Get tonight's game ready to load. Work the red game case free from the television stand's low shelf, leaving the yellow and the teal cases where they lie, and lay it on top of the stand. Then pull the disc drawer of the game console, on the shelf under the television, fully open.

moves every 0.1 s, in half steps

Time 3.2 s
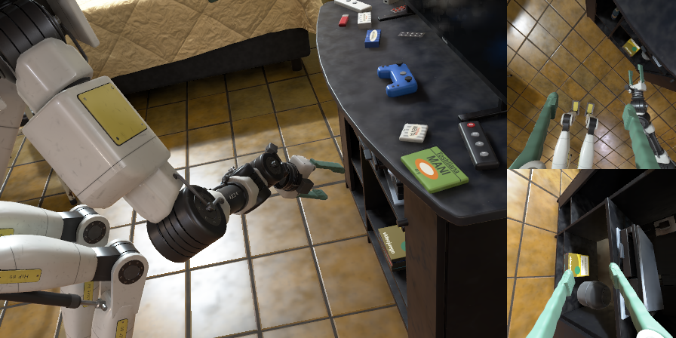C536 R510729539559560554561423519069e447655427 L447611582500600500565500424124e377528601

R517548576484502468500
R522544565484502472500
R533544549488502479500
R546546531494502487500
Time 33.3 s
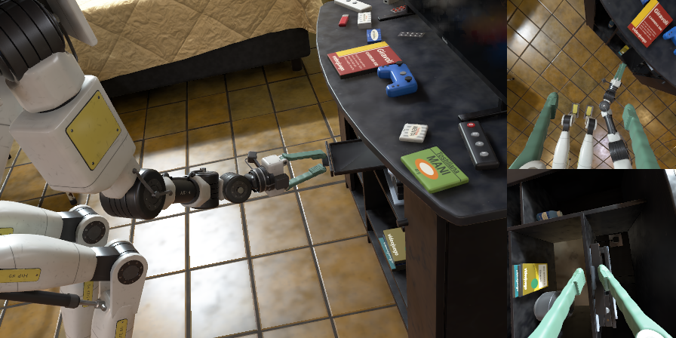C536 R507725559588514545512401507033e410668472 L447597581505600503565499424124e373518597

R473498500496500506537
R454498498494500512500
R444496498494500514500
R450496498493500512500
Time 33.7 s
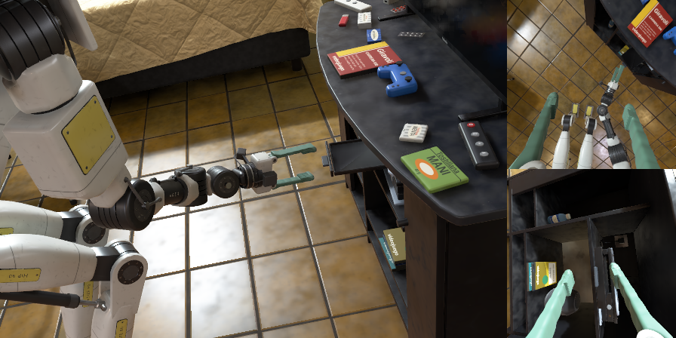C536 R499725559587522544519402510070e404670465 L447597581505600503565499424124e373518597

R466498499495500509500
R482500500
hold
hold
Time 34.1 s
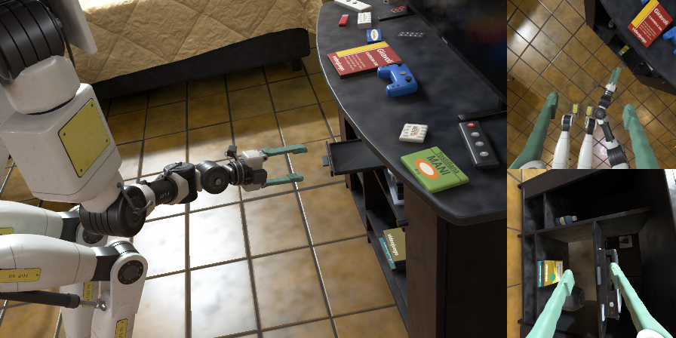C536 R493725559586528543525404513070e401671463 L447597581505600503565499424124e373518597

hold
hold
hold
hold
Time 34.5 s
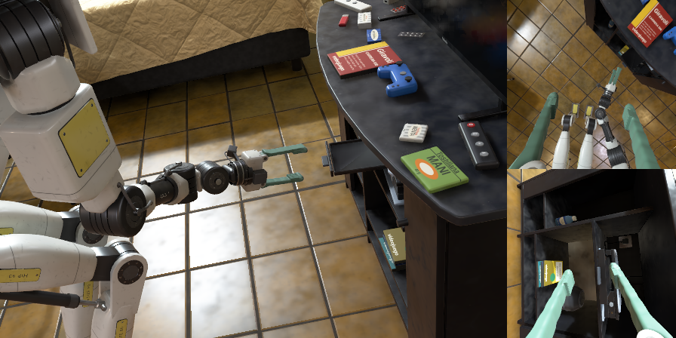C536 R493725559586528543525404512070e401671463 L447597581505600503565500424124e373518597

hold
hold
hold
hold
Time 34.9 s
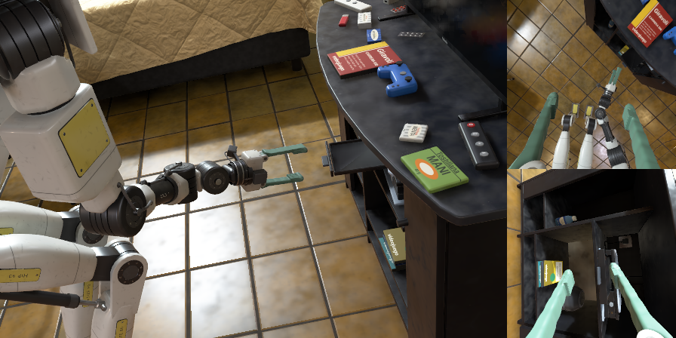C536 R493725559586528543525404512070e401671463 L447597581505600503565499424124e373518597

done
